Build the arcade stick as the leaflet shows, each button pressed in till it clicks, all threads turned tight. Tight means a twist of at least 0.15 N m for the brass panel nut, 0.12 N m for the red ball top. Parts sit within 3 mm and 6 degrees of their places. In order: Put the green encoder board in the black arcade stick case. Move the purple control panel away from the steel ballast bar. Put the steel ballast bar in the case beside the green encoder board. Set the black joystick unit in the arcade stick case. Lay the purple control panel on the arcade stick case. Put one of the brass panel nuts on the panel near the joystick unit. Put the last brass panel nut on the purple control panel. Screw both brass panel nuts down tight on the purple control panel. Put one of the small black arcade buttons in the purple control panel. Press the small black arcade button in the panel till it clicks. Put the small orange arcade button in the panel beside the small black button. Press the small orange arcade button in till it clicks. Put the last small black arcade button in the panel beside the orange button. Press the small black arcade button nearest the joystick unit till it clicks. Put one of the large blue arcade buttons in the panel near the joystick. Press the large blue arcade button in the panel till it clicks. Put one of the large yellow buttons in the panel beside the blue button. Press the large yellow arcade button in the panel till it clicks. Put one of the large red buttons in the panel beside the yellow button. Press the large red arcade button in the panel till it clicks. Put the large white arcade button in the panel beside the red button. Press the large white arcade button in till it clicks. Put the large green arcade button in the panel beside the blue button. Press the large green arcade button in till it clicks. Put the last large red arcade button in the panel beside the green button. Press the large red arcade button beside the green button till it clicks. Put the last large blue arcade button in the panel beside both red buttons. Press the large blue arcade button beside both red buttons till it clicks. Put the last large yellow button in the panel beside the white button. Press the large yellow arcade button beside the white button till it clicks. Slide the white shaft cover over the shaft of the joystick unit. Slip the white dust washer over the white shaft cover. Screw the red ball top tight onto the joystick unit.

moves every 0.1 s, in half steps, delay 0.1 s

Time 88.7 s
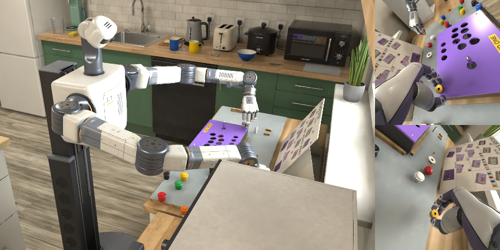C527 R567711535511599493555500583012t514532624i525561626m506557624r491540559l479540553e474652492 L575702651497600499503502600029t515475624i523431625m506431625r490460566l479461559e501652689

R425478596t504519493i497487495m500494497
R427478594t504518494r499501498l500501499e498466490
R427478592500498500500t504519494i497486495m500493498e500462496
R427476594t503519494m500494498r499501499e506460506
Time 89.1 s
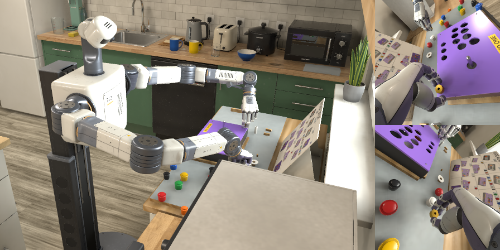C527 R553707553510599493555500584011t515533624i524561626m506557624r490541557l478541551e472647486 L575702651497600499503502600029t515475624i523431625m506431625r490460566l479461559e501652689

R427478594500496502500e510466516 Le498492502
R429476594
R427478594
R427478594t502515496i498487496m500497499r500501499
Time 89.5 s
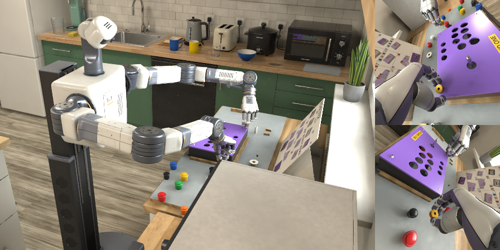C527 R539702571510599493553500585011t515533624i524561626m506556624r490542556l478542551e473640489 L575702651498600499503502600029t515475624i523431625m506431625r490460566l479461559e501651689

R427478594502498500500t502513496i498488496m500498499
R429476592t502515495i497487496m500497499e519474545
R427478592500498502500t502514496i497489496m500497499e522474555
R433484586500498502500e520478553
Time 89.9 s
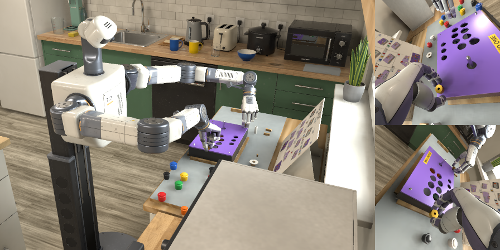C527 R525698589510599494552500585011t515532624i524561626m506557624r490543556l478542551e477635496 L575702651497600499503501600029t515475624i523431625m506431625r490460566l479461559e501651689

R440492576i498488496
R460506551
R479516527m500497499
R494518506t502513496
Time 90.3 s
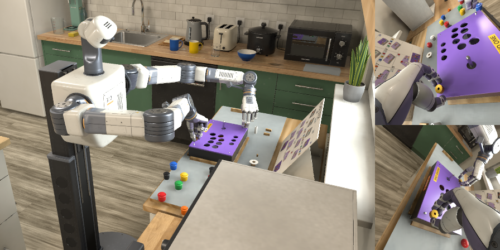C527 R514696603510599494551500586012t515532624i524561626m506557625r490543556l478542551e481632506 L575702651497600499503502600029t515475624i523431625m506431625r490460566l479461559e501651689

R500510500
Rm500498499
Ri498489496
hold
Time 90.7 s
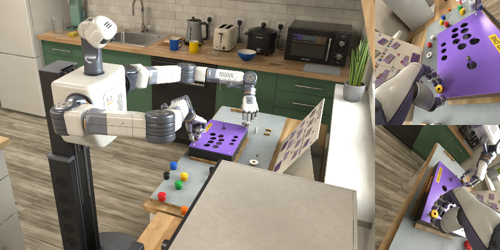C527 R512698605510599494551500586012t515532624i524561626m506557625r490543556l478542551e481634507 L575702651497600499503501600029t515475624i523431625m506431625r490460566l479461559e501651689

R502502500502500502500
R504508500506500506500
R506514500508500510500
R504520500
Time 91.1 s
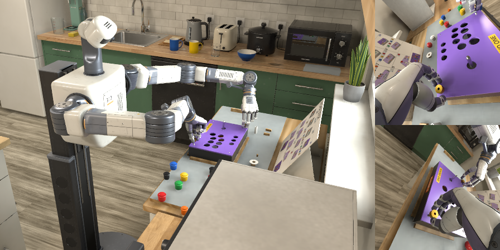C527 R512699605508600495551500586012t514532624i524561626m506557625r490543556l478542551e481635506 L575702651497600499503502600029t515475624i523431625m506431625r490460566l479461559e501651689

R502520500502504504500
R500514500500512500500
R500506500500522500500t504515495i498489496
R498504500500532500500t504517494i497488496m500498499
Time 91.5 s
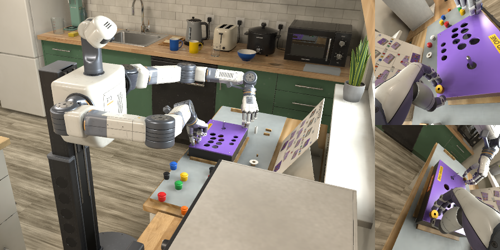C527 R513702605505600498554499584012t514531624i524560625m506556624r490543556l478542551e481638506 L575702651497600499503501600029t515475624i523431625m506431625r490460566l479461559e501651689

R500504500500536500500t505519493i497487495m500496498
R500504500500538500500t505521493i497486495e504498516
R500502500500538500500
R500502500500540500500
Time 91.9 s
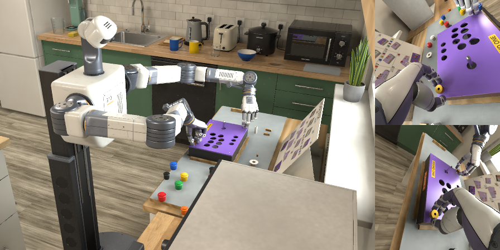C527 R513702605504600498571499571011t514532624i523560625m506556624r490543556l478542551e481639507 L575702651497600499503501600029t515475624i523431625m506431625r490460566l479461559e501651689

R500502500500540500500t506521493
R498504502498538500500e507526524 Le498500500
R498504502498538500500e505546522
R500504502500534500500e503556522
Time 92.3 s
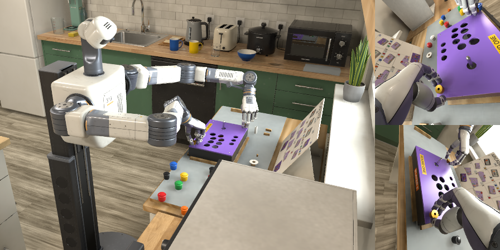C527 R513702605503600497586499550011t514532624i524560625m506556624r490543556l478542551e482640511 L575702651498600499503501600029t515475624i523431625m506431625r490460566l479461559e501651689

R500502502500528500500e500546516
hold
hold
R500504502
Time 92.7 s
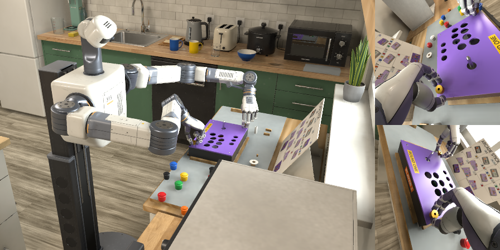C527 R512702604503600496594499534011t514532624i524560625m506556624r490543556l478542551e483649514 L575702651497600499503501600029t515475624i523431625m506431625r490460566l479461559e501651689

hold
Rt505518494i498487495m500497499
R500502502t502508498i499495498m500499500
Rt500499500i500501500m500501500e498518502
Rt500497500i500503500m500503500 L500498502
Rt500496500i500505500m500505500
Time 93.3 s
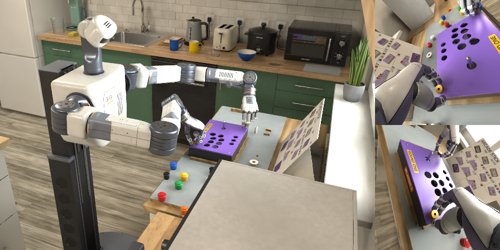C527 R512702605503600496594499533014t513530624i524561625m506557624r490543556l478542551e483649514 L575702651497600499503501600029t515475624i523431625m506431625r490460566l479461559e501651689

Rt501493500i500508500m500512501r500499504l501498502
R498500500m500511501l501498503
R486498496504502502500t501498500i500503500m500507501r500498507l501498506e498514494 L500500510502500498500
R474496491508502506500e493524482 L499498522502500494500
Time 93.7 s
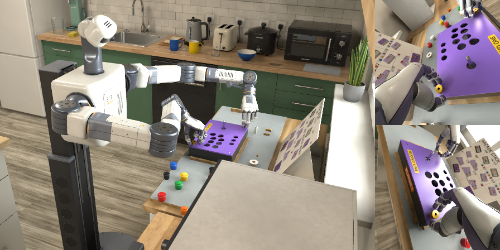C527 R512702605503600496594499533030t514524624i524569625m506568625r490542559l479540553e482651515 L575702652497600499503502600029t515475624i523431625m506431625r490460566l479461559e501651689

R479496469508498506500t501501500r500500504l500499503 L473498527502498494500
R500496444504496502500m500499500r500500502l500500502 L445498522502496496500i500501500
R533500461500494500500r500500502l500500502 L445500484502494500500i500503500m501504499
R560500506500494500500i498491499 L476500441500492500500i500501500m501509498
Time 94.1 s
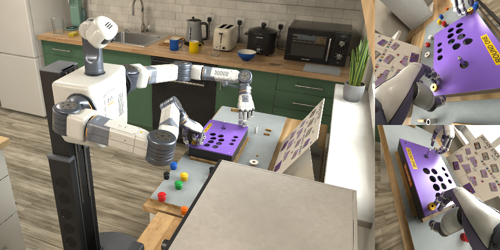C527 R510702598500600500594500534031t515525624i525572626m506569625r490541564l479539558e480654507 L569702655501600500502500600032t515476624i524431625m506425626r490460566l479461559e496651696

R550498548500492500500i499498500r500500502 L524500435498494500500m501504500
R514502558500494500500 L557506474500494502500m500501500
R482502563500494500500i500501500 L570504500500494502500m500499500
R472500565500494500500 L568498500500492500500m500499500e548494438
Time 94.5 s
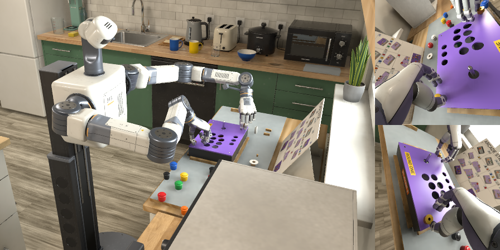C527 R517702605500600500592500538030t509523624i523568626m506569625r490541566l479539559e482654512 L573702647499600500497500600030t522477624i524432625m506432625r490460566l479461559e497652694

R449500548502492500500t511504501e505500534 L557498526500494498500
R432502510500494500500t511510500e500498498 L536502565500494498500t490489498
R449502466500494500500t503503500e493498458 L490504566500494500500t497495499
R492500440500494500500t499500500e488498438 L445498526500494498500t500499500
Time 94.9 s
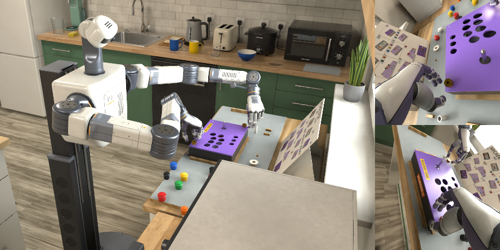C527 R507702611500600500590500543028t517525625i523569625m506569625r490541566l479539559e483654517 L582702654500600500493500600029t513475624i524432625m506431625r490460566l479461559e504651685

R528498425500494500500e482496423 L418494497500494498500
R537500417498496500500e478496421 L408500491500496502500
R545500453500496500500m498493498e489494460 L433500470502496502500t501500500
R560498510500494500500i499493499 L476500437500496502500m501509498
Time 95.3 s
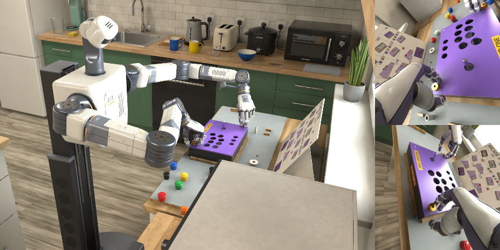C527 R511702598500600500589500546031t515525625i524572626m506569626r490541566l479539559e480654505 L569702654500600500489500599033t514475624i523430625m506425627r490460566l479461559e493650699

R544500555500494500500m500500499 L530500441498494500500
R508502562500494500500m501501500 L561506482498494502500m500501500
R476504559500494500500 L570504510500494502500
R464500559500494500500 L564498508500494498500
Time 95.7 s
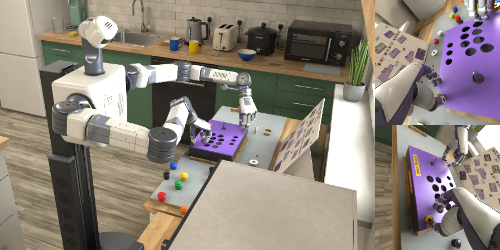C527 R517702606500600500587500550031t508523624i524568625m506569625r490541566l479539559e481653510 L574702647499600500485500599029t523476624i524431625m507432625r490460566l479461559e495651696

R443500542502494500500t511504500 L553500534500494496500t490498500
R428502506502494500500t513510499e498500488 L530504569498494498500t488489499
R457504459500494500500t503504499 L486506564500494500500t496495499
R500498438500494500500t500501500 L443498518502494500500t499499500
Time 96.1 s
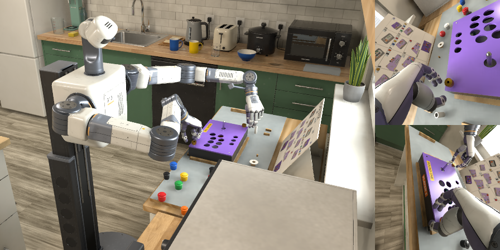C527 R506703611500600500584500554028t517525624i524568625m507569625r490541566l479539559e482654514 L582703656500600499480501598029t514475624i524432625m507432625r490460566l479461559e501652690

R536496427500494500500t498499500 L415494485502494498500
R546500423498496500500m498496499 L407500479500496502500
R553500460498496500500i500499500m498492499 L439500462500496502500t501500500e459486537
R559500518500494500500i498492499 L488500436500496502500
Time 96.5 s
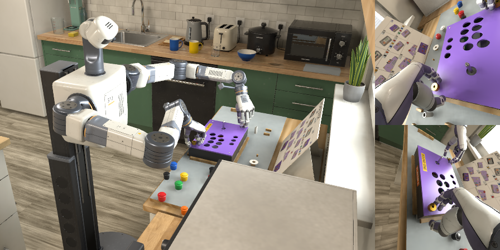C527 R512702598500600500582500557031t515525624i525573626m506570625r490541566l479539559e479653503 L568702654501600500476500597032t514475624i523430625m506425627r490460566l479461559e490651702

R536498559500494500500i499498500m500499500 L538500445500494500500
R500504560500494500500t500500501m500501500 L562508486500494502500
R470504555500494500500i500501500e511498542 L569504518500494502500
R456500557502494500500 L565496518500494498500
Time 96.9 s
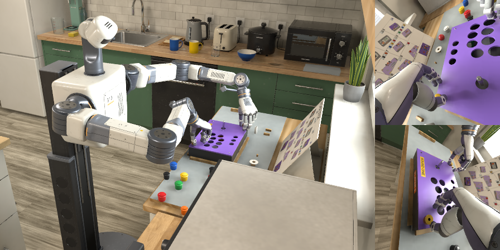C527 R517702606500600499580500560031t509523624i523568626m506568625r490541566l479539559e481653509 L574703646499600500472500596029t523476624i524431625m507431625r490460566l479461559e494651698

R439500536502492500500t510504501 L547498543500494496500t490498500
R430502496500494500500t512510500 L522502573498494498500t488490499
R462504451500494500500t503503499 L478506561500494500500t494494499
R508500440500494500500t500500499 L442498510500494498500t498498500
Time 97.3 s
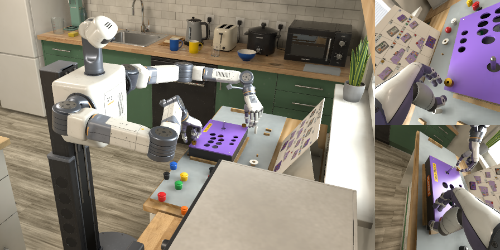C527 R506703610500600500577500564029t517525625i524569626m506569625r490541566l479539559e482653512 L581703657500600500468500595029t516476624i524432625m507431625r490460566l479461559e498652694

R544498433500494500500t498499500 L417494473500494498500
R558500428498496500500e482486445 L411500467500496502500t502501500
R557500466500496500500t499500500m499492498e495488482 L445502454502496502500i501510499
R557498524500494500500i498492499m500497499e513492538 L496500436500496502500i501504500e520496485
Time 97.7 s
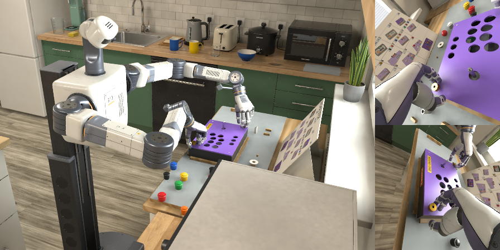C527 R513703598500600500574500567032t515525625i524573626m506570626r490541566l479539559e478653501 L568702653501600500464500593032t515475624i523430625m506426627r490460566l479461559e487650704

R528500565500494500500i500498500m500499500e522498561 L545498453498494502500i501500500e545502461
R492504560500494500500m500501500 L564506496500494502500
R462504549500494500500 L565506524500494502500i500499500
R448498552500492500500 L561498524500494498500
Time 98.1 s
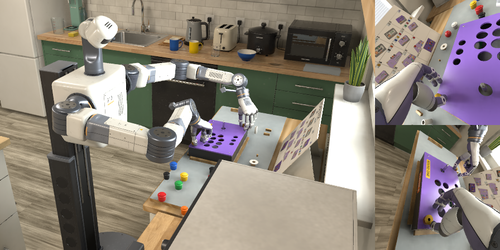C527 R517703607500600500572500570030t509524624i524569626m506568625r490541566l479539559e481652508 L575703647499600500460500592030t523477624i524431625m507431625r490460566l479461559e492650700

R435498528t511503501 L541498547500494496500t490496500
R430500488500494500500t514510500 L510502576500494498500t488488499
R468504449500494500500t504504500 L470506559500494500500t496494499
R514500440t499500500 L440498502500494500500t499499500
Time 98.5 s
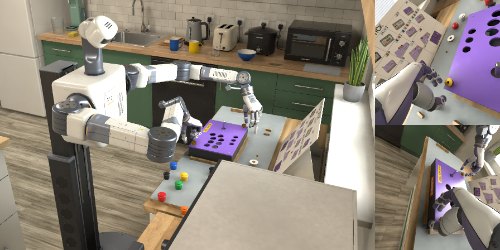C527 R505703609500600499568500573028t517525624i524569626m506569625r490541566l479539559e481653509 L581703658500600500456500590029t514475624i524431625m507431625r490460566l479461559e495651697

R552498440502494500500e484488450 L423494460500494498500
R566500436500496500500 L417500457500496502500t502501500
R561500474500494500500m499492499 L450500448500496502500i501510499
R551500532498494500500i498493499m500498500 L504502436500496502500m501509498
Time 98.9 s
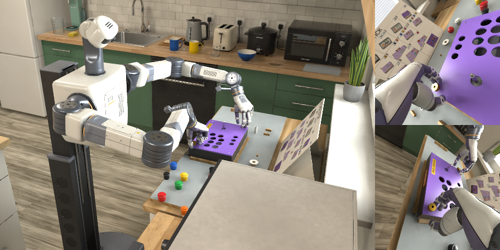C527 R514703598500600500565500576031t515525625i525572626m506570625r490541566l479539559e478651500 L568702652501600500452500588032t515475624i524430626m506425627r490460566l479461559e485649706

R520500567500494500500i499498499 L551500456500494500500i500501500
R484504559498494500500 L564508504500494502500m500501500
R457502545500494500500 L563504532500494502500i500499500m500499500e531500471
R443498544500494500500i500501500 L557496532500494498500t496500500m500499500
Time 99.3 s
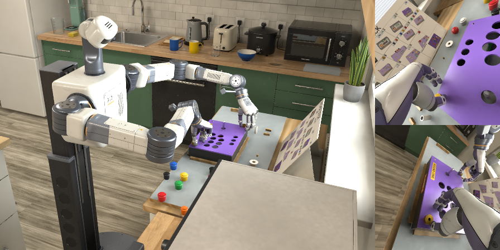C527 R517703607500600500563500578029t513524624i523568625m506568625r490541566l479539559e481652507 L574703646500600500449500586028t519475624i524432625m507432625r490460566l479461559e490651701

R433500520502494502500t510503500 L536496555500494496500t490498500
R433502480500494500500t512510500e489498460 L504500580498494496500t484489499
R476504447500494500500t503504500e482492437 L466506553500494500500t493492499
R522498443500494500500t500501500 L442498494500494500500t498498500
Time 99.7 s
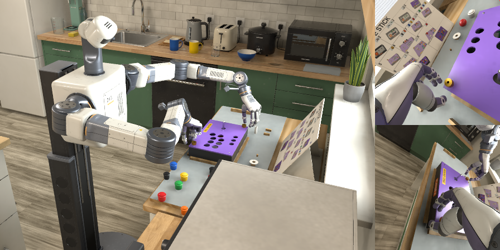C527 R506703610500600500559500581029t516524624i523569625m506569625r490541566l479539559e481652507 L580703656500600500446500584031t516477625i524431625m507431625r490460566l479461559e492650700

R558496446502494500500t498499500 L427496452502496500500t501500500
R572500444500494500500 L422500446500496502500t502501500
R563502482i500499500m499493498 L460502443500496502500i501511499
R549500538498496500500i499493499 L514500438500494502500i501504499m501510498
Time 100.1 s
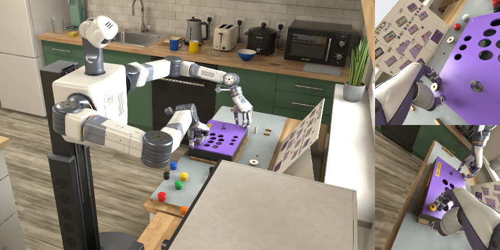C527 R515703599500600500555500584031t515525624i524572626m507569626r490541566l479539559e478651499 L568703651500600500442500581032t514475624i523430626m506425626r490460566l479461559e483648707

R510498570500494500500i500498500m499500500 L555500462500494500500i500501500m500503500
R478502555500492500500m500501500e511496534 L562506512500494502500
R451502538500494500500 L557504540500494500500i500499500
R439498538500494498500 L553496540500494498500t496500500
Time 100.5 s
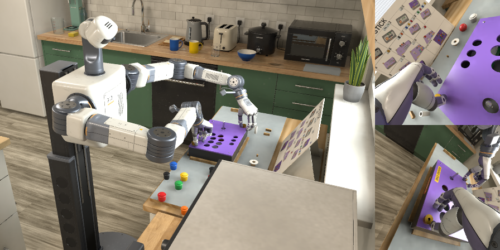C527 R516703608500600500552500586030t510524624i524569625m506569625r490541566l479539559e481651507 L576703646499600500438500579029t523476624i523432625m507431626r490460566l479461559e489650702

R430500512500494500500t510503500 L528498559500494496500t490498500
R437502472500494500500t512509500 L497500582500494498500t484490499
R484504442500494502500t503503500 L460506549500494500500t492492499
R528500449502494502500t499500500 L444498486t498498499
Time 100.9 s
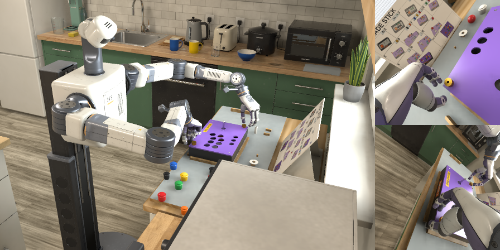C527 R504703607501600499548500588029t517525624i524569625m506569625r490541566l479539559e480651505 L579703659500600500435500576030t515476624i524431625m506431626r490460566l479461559e489650702

R543496469 L455496457500498500500t501500500
R532500483m499496499 L475502471t502501500
Rm499492499 Li502510499
Rm499492499 Li500509499
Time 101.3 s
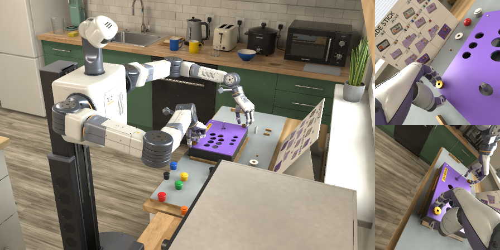C527 R510703602500600501546499589033t515525624i524571626m507574626r490541566l479539559e478651500 L573703654500600500433500574033t514475624i524425626m506430626r490460566l479461559e484649707

Rm499492498 Li499510499
R500502496498500500500i499496499m499491497 L494502500i499510498
R515502484498498500500i499495499m500491497e500490496 L478502489502498500500i499511498m500504498
R541502467498496500500i499494499m500491497 L451502474502496500500i499511498e477484519
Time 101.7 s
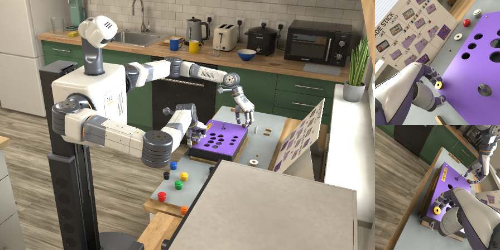C527 R510703602500600501546499589032t515525624i525572626m506572626r490541566l479539559e478651500 L573702654500600499433501575032t515475624i525427626m506428626r490460566l479461559e484649707

R554500486498496500500i498493499m500492497 L467502455500494502500i498509498m501507498
R547500537500496500500i498489498m500501500 L514500440500496502500i499499500m501513497
R512500568500494500500i499497500m500504502 L557498462500494500500i500495501m500506499
R478504553500494500500i500502500m500505502 L562504508500494500500i501494501m500499500
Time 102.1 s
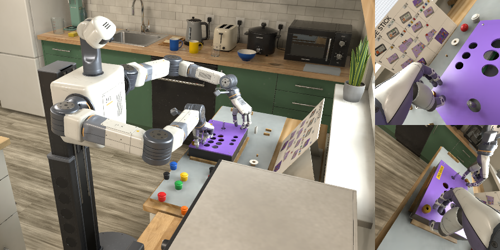C527 R518702602500600500543500590025t515525624i523566625m506564623r490541566l479539559e480651503 L569702646501600500431500572025t515475624i523437624m506433624r490460566l479461559e484648707

R449502534500494498500i501503501 L553504544500492500500m500497501
R435498530500494498500 L548498549500494500500
R430498510500492500500t508501500e498494490 L528498559502494498500t490498500
R437500470500492502500t513508500e484492448 L493500582500494498500t484493499
